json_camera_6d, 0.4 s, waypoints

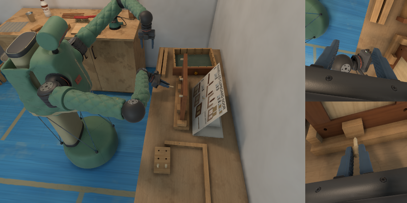R 111 -120 1467, 89 37 26, -12 75 -66, 12. L -37 -395 1413, 3 67 75, 99 6 -10, 64. Base. Camera 1096, -3 -66 -75
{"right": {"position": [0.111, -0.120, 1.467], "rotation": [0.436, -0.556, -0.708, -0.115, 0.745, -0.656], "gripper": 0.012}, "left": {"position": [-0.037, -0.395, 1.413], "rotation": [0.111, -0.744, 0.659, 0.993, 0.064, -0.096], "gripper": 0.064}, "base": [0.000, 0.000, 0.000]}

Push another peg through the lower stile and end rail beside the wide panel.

{"right": {"position": [0.157, -0.167, 1.517], "rotation": [0.292, -0.610, -0.737, -0.115, 0.742, -0.660], "gripper": 0.000}, "left": {"position": [-0.037, -0.395, 1.414], "rotation": [0.111, -0.743, 0.660, 0.993, 0.063, -0.096], "gripper": 0.064}, "base": [0.000, 0.000, 0.000]}
